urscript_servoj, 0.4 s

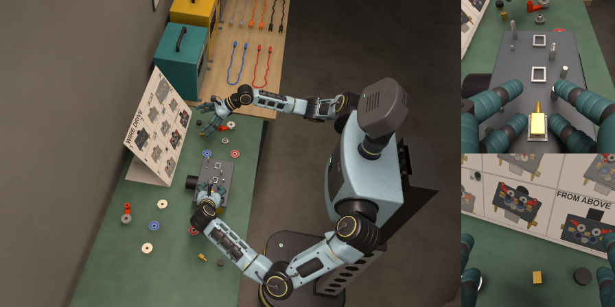R joints 14 37 -5 92 53 -51 71, 619 -324 108, 74 28 -61, 35 -94 0, 112, tips 19 -66 131, 19 66 131, -19 66 131, -19 -66 131. L joints 38 26 -40 83 89 -69 27, 515 13 121, 1 -82 -58, -100 -1 0, 27, tips 19 22 131, 19 -21 131, -19 -18 131, -19 18 131. Torso joints 774. Base. Camera 408 704 1349, 4 -58 -82, -99 -16 6
servoj([0.2383, 0.6374, -0.0959, 1.6035, 0.9227, -0.8905, 1.2414]) # right
rq_move(0) # right
set_thumb([0.019, -0.066, 0.131]) # right
set_index([0.019, 0.066, 0.131]) # right
set_middle([-0.019, 0.066, 0.131]) # right
set_ring([-0.019, -0.066, 0.131]) # right
servoj([0.6556, 0.4538, -0.7045, 1.4516, 1.5514, -1.2087, 0.4795]) # left
rq_move(193) # left
set_thumb([0.019, 0.022, 0.131]) # left
set_index([0.019, -0.021, 0.131]) # left
set_middle([-0.019, -0.018, 0.131]) # left
set_ring([-0.019, 0.018, 0.131]) # left
set_torso([0.774])
set_base([0.000, 0.000, 0.0000])

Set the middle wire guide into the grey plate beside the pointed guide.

servoj([0.2442, 0.6281, -0.1067, 1.5740, 0.9347, -0.8734, 1.2118]) # right
rq_move(49) # right
set_thumb([0.019, -0.052, 0.131]) # right
set_index([0.019, 0.053, 0.131]) # right
set_middle([-0.019, 0.053, 0.131]) # right
set_ring([-0.019, -0.053, 0.131]) # right
servoj([0.6196, 0.5237, -0.6733, 1.5568, 1.5337, -1.1802, 0.5762]) # left
set_middle([-0.019, -0.023, 0.131]) # left
set_ring([-0.019, 0.022, 0.131]) # left
